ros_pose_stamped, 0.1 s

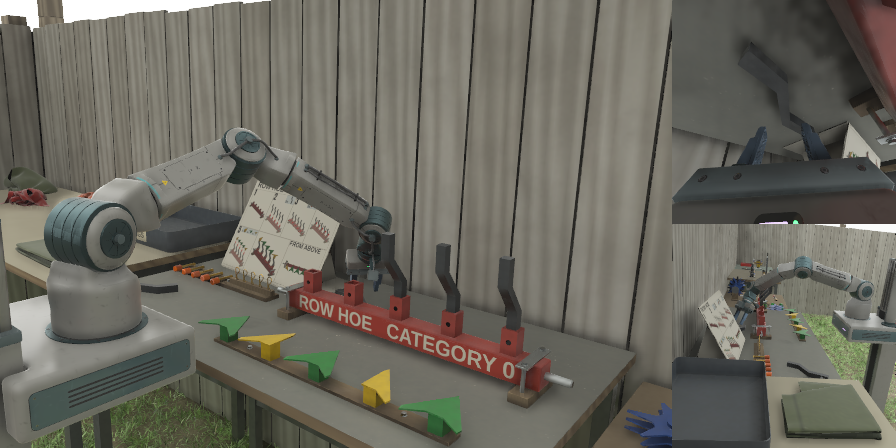R 759 -45 61, 37 39 -84, -73 68 0, 49. Base. Camera -414 -930 552, 75 63 -22, 65 -76 2
pose: {position: {x: 0.7590, y: -0.0452, z: 0.0610}, orientation: {x: -0.384, y: 0.880, z: 0.111, w: 0.256}}
gripper: {position: 0.0488}
base: {forward: 0.0000, left: 0.0000, turn_left: 0.000}

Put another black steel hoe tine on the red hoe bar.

pose: {position: {x: 0.7596, y: -0.0439, z: 0.0548}, orientation: {x: -0.384, y: 0.880, z: 0.111, w: 0.256}}
base: {forward: -0.0001, left: 0.0000, turn_left: 0.000}
